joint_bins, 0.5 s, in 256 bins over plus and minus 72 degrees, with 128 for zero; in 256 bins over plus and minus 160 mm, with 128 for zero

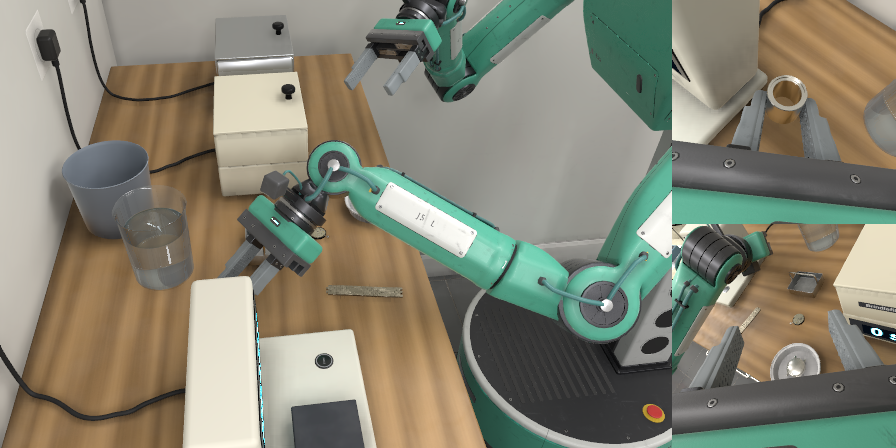R joints 36 12 -35 125 -151 77 31, 571 27 194, 64 63 -43, 58 -77 -27, 77. L joints 45 24 -35 84 -4 -80 -123, 805 323 65, 71 42 -57, 51 -86 0, 31. Torso joints 622. Camera 751 905 674, -11 -75 -65, -99 14 1

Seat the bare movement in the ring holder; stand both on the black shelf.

159 131 80 104 108 131 180 137 108 151 134 163 153 141 111 47 128
